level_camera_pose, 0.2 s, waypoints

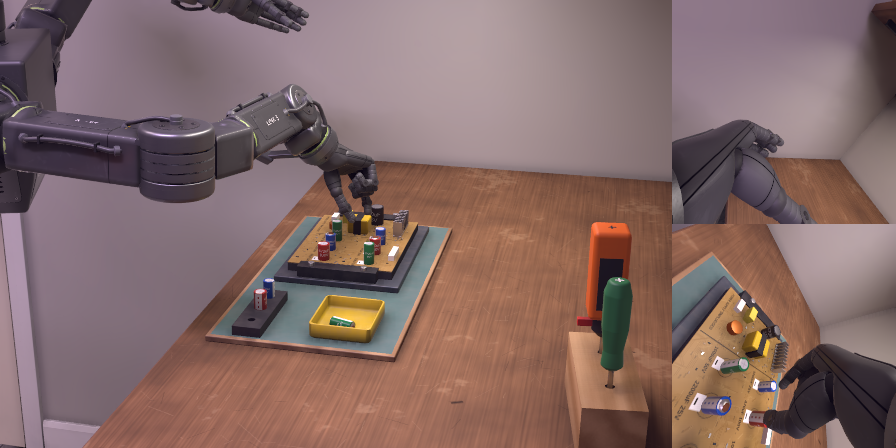R 35 568 1626, 33 91 -24, 60 -1 80, 16, tips 13 19 104, 13 60 106, 5 36 60, -8 34 53, -18 32 47. L -71 324 1934, 86 45 -25, -24 -7 -97, 81, tips 13 10 103, 18 -89 104, 3 -89 105, -11 -90 102, -24 -88 86. Camera 1480, 0 34 94, 100 0 0
R509642656533591476560499580016t500500500i500500500m500500500r500500500l500500500 L482581734586545475476493403081t500500500i500500500m500500500r500500500l500500500

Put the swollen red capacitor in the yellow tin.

R513643652556579476540500592017m500500502r500500502l501500501 L482581734586545476476493403081
